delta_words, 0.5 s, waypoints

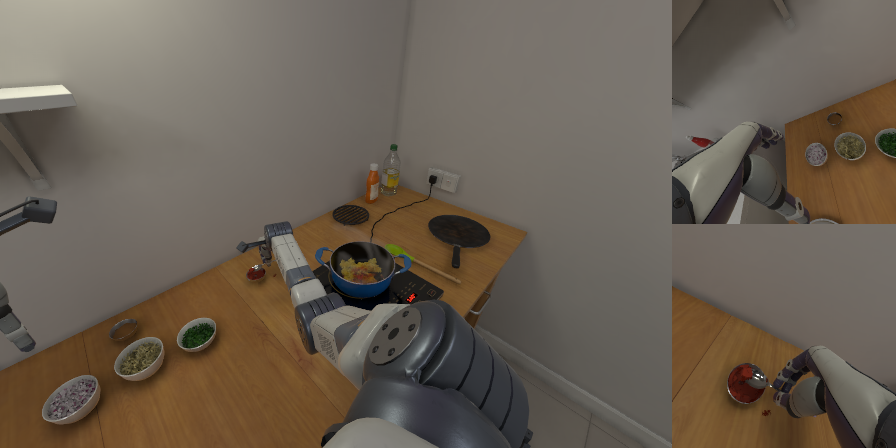R -241 635 733, -7 100 6, -48 -9 87, 2, tips 15 39 125, 24 55 125, 6 55 125, -11 43 57, -22 41 52. L -468 332 244, 0 100 0, 89 0 -45, 96, tips 15 12 123, 21 -106 124, 4 -106 125, -13 -107 122, -28 -104 102. Base. Head -63 33. Camera 1499, 0 55 84, 100 0 0

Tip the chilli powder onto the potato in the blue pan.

R right 0 close 2t500510497i499496498m499495497r500500500l501500500 B500500500
